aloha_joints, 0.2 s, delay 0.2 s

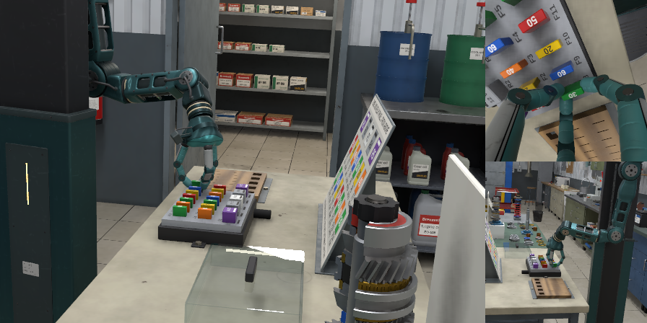R joints 92 0 100 -31 -69 -132, 11 -356 69, -4 -5 -100, 72 69 -6, 18, tips 0 -12 152, 26 15 151, -9 5 152. Torso joints 812. Base. Camera -1278 -896 480, 92 31 -25, 33 -94 5
[1.603, -0.005, 1.750, -0.536, -1.202, -2.309, 0.12, 0.000, -0.012, 0.152, 0.026, 0.015, 0.151, -0.009, 0.005, 0.152, 0.812, 0.000, 0.000, 0.000]

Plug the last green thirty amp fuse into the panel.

[1.617, -0.038, 1.736, -0.531, -1.118, -2.271, 0.02, -0.001, 0.010, 0.139, 0.001, -0.001, 0.138, 0.016, -0.013, 0.132, 0.811, 0.000, 0.000, 0.000]
